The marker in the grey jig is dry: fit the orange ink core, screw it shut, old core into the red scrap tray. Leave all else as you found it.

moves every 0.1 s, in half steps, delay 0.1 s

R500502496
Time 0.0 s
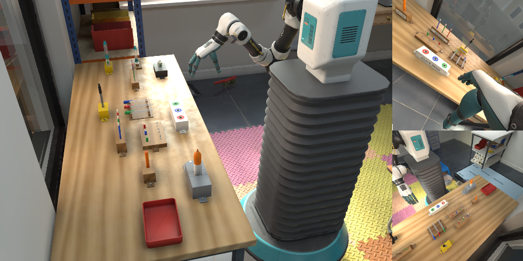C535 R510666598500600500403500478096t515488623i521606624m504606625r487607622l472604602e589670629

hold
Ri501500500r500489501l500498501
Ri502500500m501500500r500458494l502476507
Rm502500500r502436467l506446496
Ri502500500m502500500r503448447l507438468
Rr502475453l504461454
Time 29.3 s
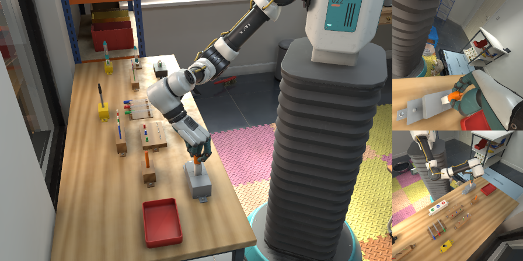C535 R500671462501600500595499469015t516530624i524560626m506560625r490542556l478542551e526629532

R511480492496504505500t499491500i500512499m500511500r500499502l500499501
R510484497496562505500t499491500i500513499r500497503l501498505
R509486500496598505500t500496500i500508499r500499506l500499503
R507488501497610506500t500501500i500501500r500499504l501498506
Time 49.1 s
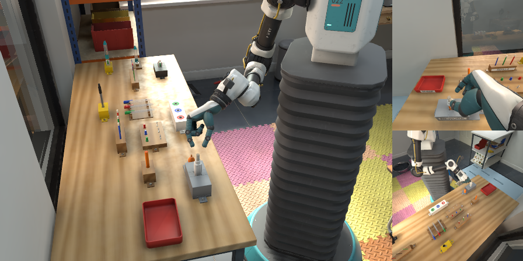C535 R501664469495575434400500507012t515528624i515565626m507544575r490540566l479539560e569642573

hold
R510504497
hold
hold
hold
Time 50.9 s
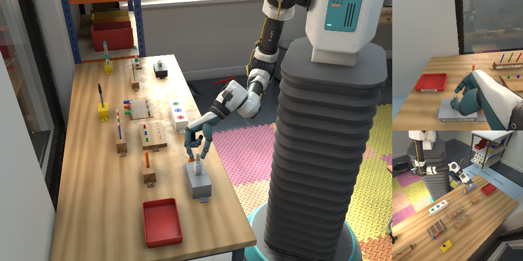C535 R500671463495575434400500508005t515532624i516560626m507544575r490540566l479539560e572645565

Rt500504500i500494500
Rt500504500i501494500
Rt500503499i501496498m500500499l500500499
Rt500507498i501492497m500500497r500500497l500500498
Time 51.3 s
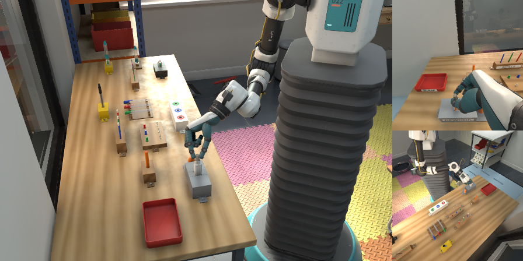C535 R500671463495575434400500508001t515534625i516556627m507544575r490540566l479539560e572645565

Rt501508497l501500497
Rt501509497i501492497m500500497r500500497
Rm500500497r500500497l501501497
Rm500500497r500500497
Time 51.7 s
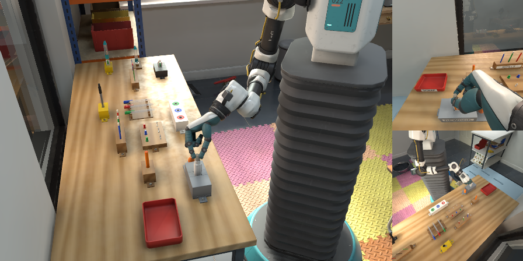C535 R500671463495575434400500508000t515535624i516556626m507544571r490540563l479539557e572645565

hold
Rm500500497r500500497l500500498
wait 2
R513506495m500500497r500501499l500501498
R516506496
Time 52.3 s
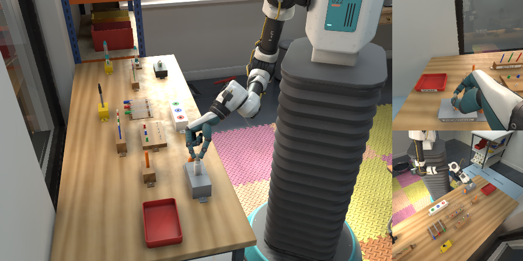C535 R500671463495575434400500508000t515535624i516556626m507544567r490540559l479540553e573645565

hold
Rr499501499
hold
hold
R512490496
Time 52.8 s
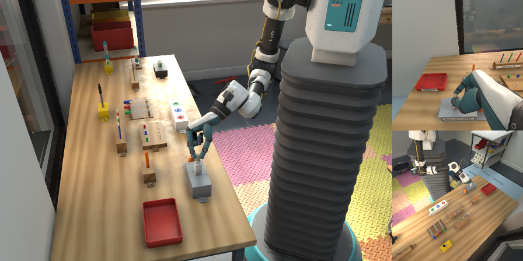C535 R500671463495575434400500508000t515535624i516556625m507544565r490541558l478541552e573645565

R513470495
R514442493
R517422489498496501500
R512406480501494502500
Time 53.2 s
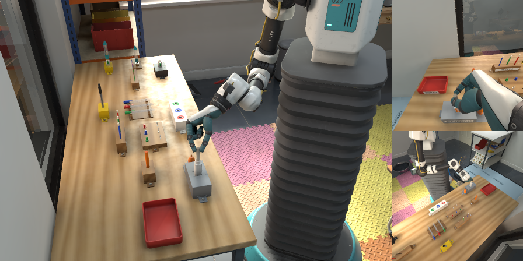C535 R501660463495575434400500508000t515535624i516556625m507544565r490541558l478541552e571645563

R501404468505492502500
R473434440513488502500
R445474414522482502500
R427504401526480502500
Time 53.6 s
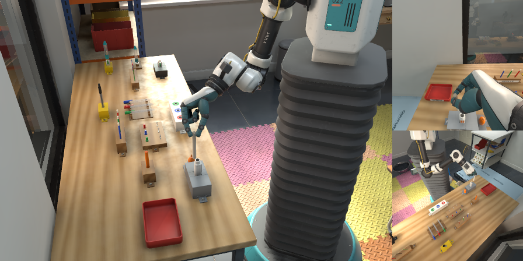C535 R494646454499580440400499500000t515535624i516556625m507544565r490541558l478541552e557646548

R425512401527480504500
R429526404525478505500
R439540410522480504500
R455564429517484502500
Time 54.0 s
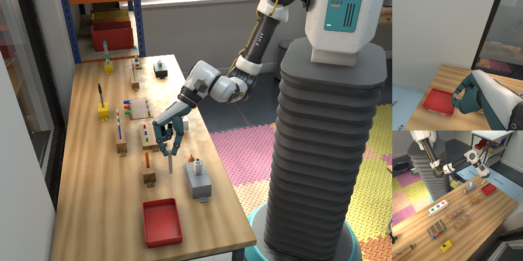C535 R478651436505589455401499487000t515535624i516556625m507544565r490541558l478541552e546641525

R474582450513488502500
R491582475508492503500
R503562489
R509538500
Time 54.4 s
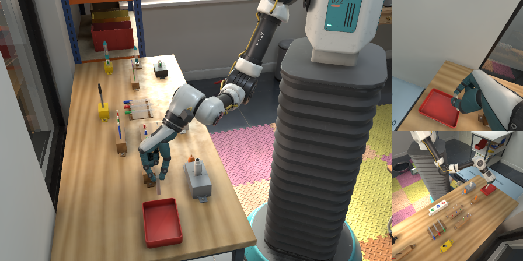C535 R473664429507592461402500481000t515535624i516556625m507544565r490541558l478541552e547640519

hold
hold
hold
R509502495
R509514495
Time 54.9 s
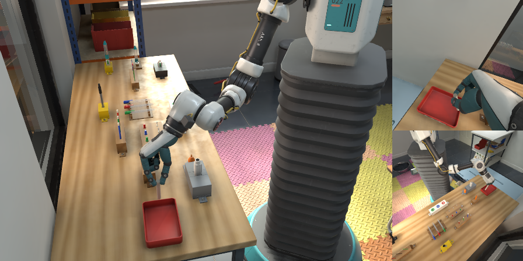C535 R473666430507592461402499482000t515535624i516556625m507544565r490541558l478541552e547640519

R510534497
R511554492500500500500
R515562481497500499500
R515556465493498499500
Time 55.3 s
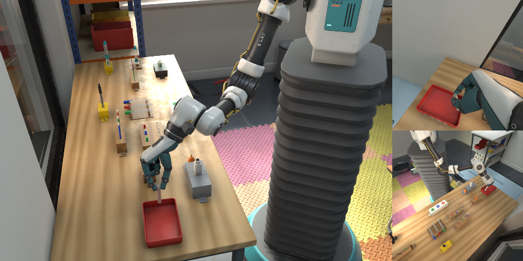C535 R473674428507592461402500482000t515535624i516556625m507544565r490541558l478541552e549641518

R519546449487498500500
R518542445482498500500
R518538448478498501500
R513532459479498500500
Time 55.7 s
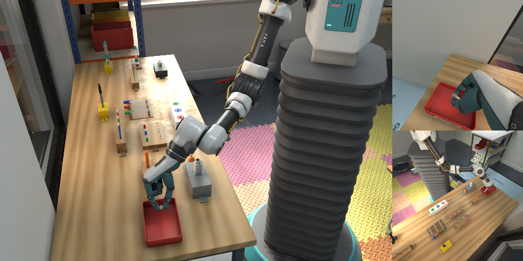C535 R475685419508588453402500482000t515535624i516556625m507544565r490541558l478541552e552640512

R512522471479498500500
R509504475480496501500
R508492477483496502500
R508478476486496503500t500504499i500496499
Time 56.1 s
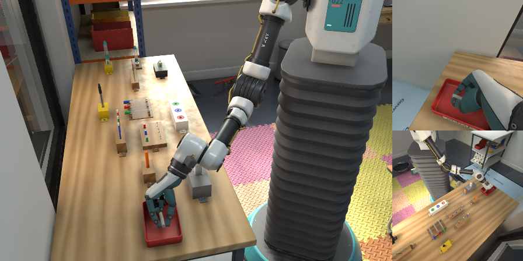C535 R476694416510583445402500482000t515535624i516556625m507544565r490541558l478541552e553639510

Rt499500500i500499500
Rt500498500i500502500
Rt500496500i499504500
Rt500493500i499509500m500500502r500500502l500500502
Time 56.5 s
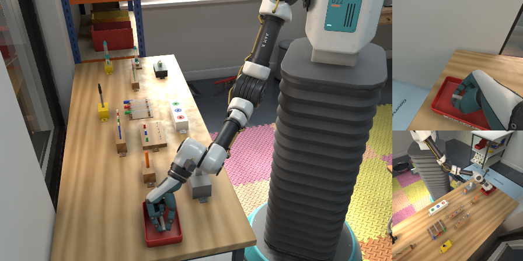C535 R476696415511582444402501482003t515533624i516557626m507544565r490541558l478541552e553639510

Rt500493500i499509500r500498503
Rt500497500i499506500m500499507r500499506l500498505
Ri500502500
Rm499501504r500500504l500500503
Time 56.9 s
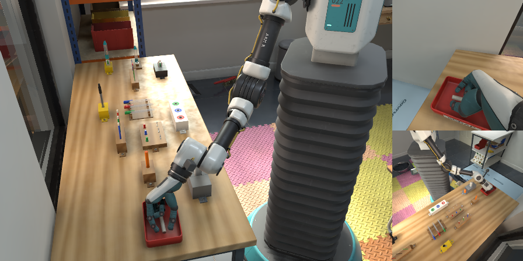C535 R476696415511582444402501482013t515527624i515566626m507543569r490540562l478540556e553639510

Rm499500502l501500502
Rm500500502r500500502l501500502
Rm500500502
Rm500500502
Rl500500501
hold
